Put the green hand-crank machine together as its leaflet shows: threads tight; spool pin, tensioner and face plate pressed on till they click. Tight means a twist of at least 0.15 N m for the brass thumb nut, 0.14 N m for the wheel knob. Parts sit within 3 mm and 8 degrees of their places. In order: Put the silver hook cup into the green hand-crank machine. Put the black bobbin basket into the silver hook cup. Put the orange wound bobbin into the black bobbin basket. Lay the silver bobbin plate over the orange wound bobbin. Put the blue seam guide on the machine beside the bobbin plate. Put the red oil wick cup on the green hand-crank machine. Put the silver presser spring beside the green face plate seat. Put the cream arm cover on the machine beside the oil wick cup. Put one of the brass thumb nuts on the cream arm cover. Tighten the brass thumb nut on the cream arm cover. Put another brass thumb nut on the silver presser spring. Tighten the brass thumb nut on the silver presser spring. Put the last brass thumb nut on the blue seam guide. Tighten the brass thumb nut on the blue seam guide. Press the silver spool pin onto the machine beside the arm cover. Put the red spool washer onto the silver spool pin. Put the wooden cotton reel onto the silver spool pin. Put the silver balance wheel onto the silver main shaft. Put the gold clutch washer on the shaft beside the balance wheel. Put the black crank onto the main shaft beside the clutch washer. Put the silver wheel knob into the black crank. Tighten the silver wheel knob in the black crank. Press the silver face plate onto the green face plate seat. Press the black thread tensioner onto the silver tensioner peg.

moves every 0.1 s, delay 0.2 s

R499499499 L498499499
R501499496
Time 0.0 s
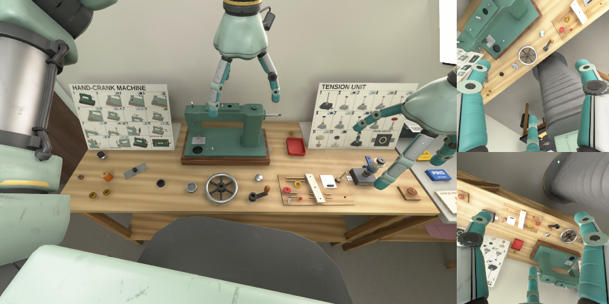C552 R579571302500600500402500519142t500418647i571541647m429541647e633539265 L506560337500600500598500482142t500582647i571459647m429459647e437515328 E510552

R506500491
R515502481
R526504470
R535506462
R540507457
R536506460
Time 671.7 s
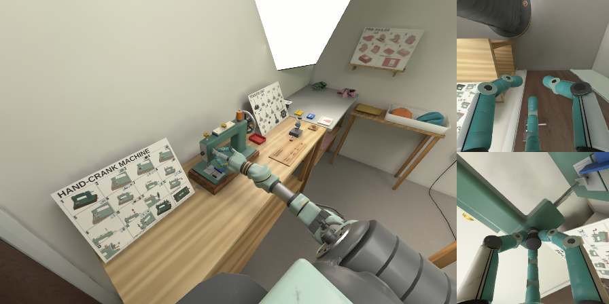C538 R489629412423501564438526426020t500483646i516510646m484509646e573625316 L387580230500600499480499402039t500528646i524486646m476486646e372532163 E461538

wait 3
Rt500516492i480488488m521488487
Rt500507497i491495496m509495496
Rt500499500i501500500m499500500
Rt500498500i501501500m498501500
Rt500497500i502501500m498501500
Rt500496500i503501500m497501500
Rt500497500
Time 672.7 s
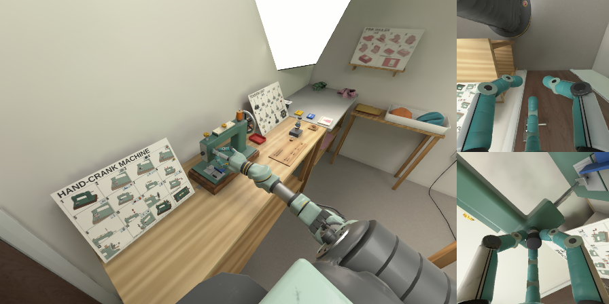C538 R489629412423501564438526426025t500480646i519511647m482511647e573624316 L387580230500600499480499402039t500528646i524486646m476486646e372532163 E461538

R500499499m498501500
Rt500499500m498501500
R501499498t500499500
R503499496t500497500i501501500m498501500
R511499490t500489500i509505500m491505500
R520498483t500486500i512507500m489507500
R530498474
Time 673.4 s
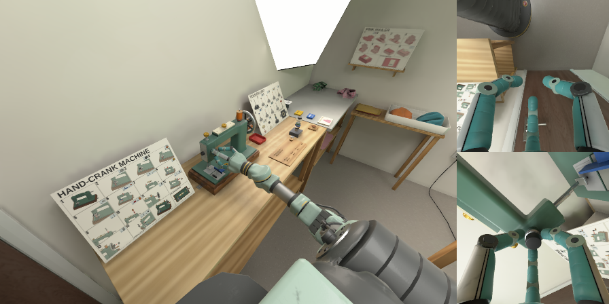C538 R489629412423501564438526426033t500476646i521512647m479512647e574624316 L387580230500600499480499402039t500528646i524486646m476486646e372532163 E461538

R537498468i505503500
R541499465t500499500
R543498464
R538498468
R531498473
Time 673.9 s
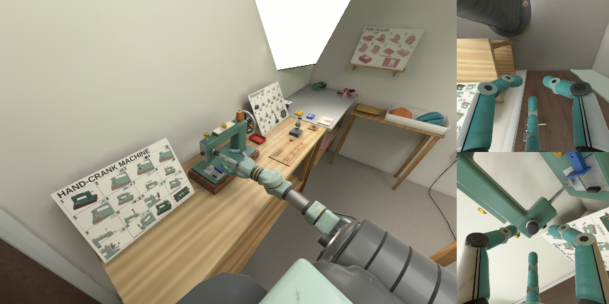C538 R500629403423501564438526426059t500462646i533519647m468519647e584624307 L387580230500600499480499402039t500528646i524486646m476486646e372532163 E461538

R520499482
R511499490
R505499495
hold
hold
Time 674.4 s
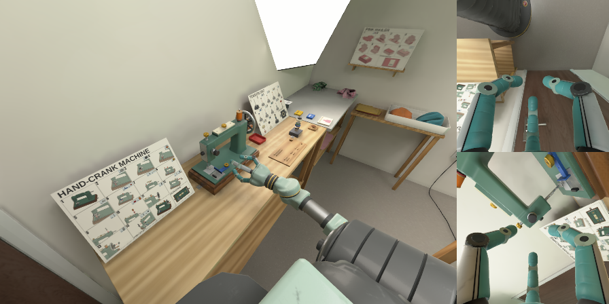C538 R510629393423501564438526426059t500462646i533519647m468519647e593624296 L387580230500600499480499402039t500528646i524486646m476486646e372532163 E461538

hold
hold
hold
hold
hold
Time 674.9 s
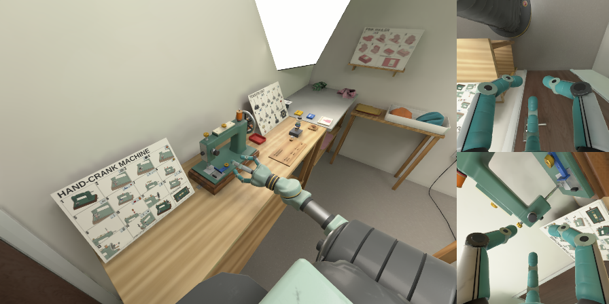C538 R511629393423501564438526426059t500462646i533519647m468519647e593624295 L387580230500600499480499402039t500528646i524486646m476486646e372532163 E461538

hold
hold
hold
hold
hold
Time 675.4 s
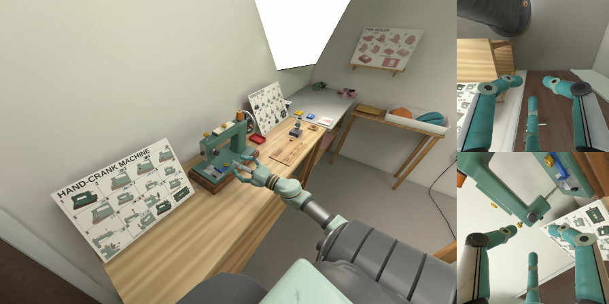C538 R511629393423501564438526426059t500462646i533519647m468519647e593624295 L387580230500600499480499402039t500528646i524486646m476486646e372532163 E461538

done
